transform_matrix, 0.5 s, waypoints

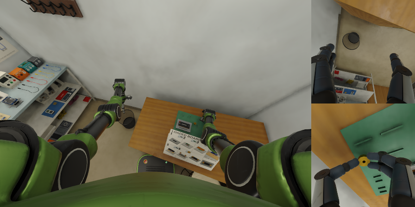R 547 -471 42, 0 0 -100, -83 56 0, 16, tips 0 -17 129, 12 16 131, -12 16 131. L 596 304 192, 0 0 -100, -100 0 0, 126, tips 0 75 145, 12 -74 147, -12 -74 147. Base. Camera 104 1 1049, 52 2 -86, 3 -100 0
right matrix: -0.564 -0.826 -0.001 0.547 -0.826 0.564 0.001 -0.471 0.000 0.001 -1.000 0.042; gripper: 0.016; thumb: 0.000 -0.017 0.129; index: 0.012 0.016 0.131; middle: -0.012 0.016 0.131
left matrix: 0.000 -1.000 -0.003 0.596 -1.000 0.000 0.000 0.304 0.000 0.003 -1.000 0.192; gripper: 0.126; thumb: 0.000 0.075 0.145; index: 0.012 -0.074 0.147; middle: -0.012 -0.074 0.147
base: 0.000 0.000 0.000

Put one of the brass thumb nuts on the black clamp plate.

right matrix: -0.677 -0.736 -0.001 0.527 -0.736 0.677 0.011 -0.397 -0.007 0.008 -1.000 0.076; gripper: 0.001; thumb: 0.000 -0.010 0.126; index: 0.012 0.009 0.128; middle: -0.012 0.008 0.126
left matrix: 0.000 -1.000 -0.003 0.596 -1.000 0.000 0.000 0.305 0.000 0.003 -1.000 0.192
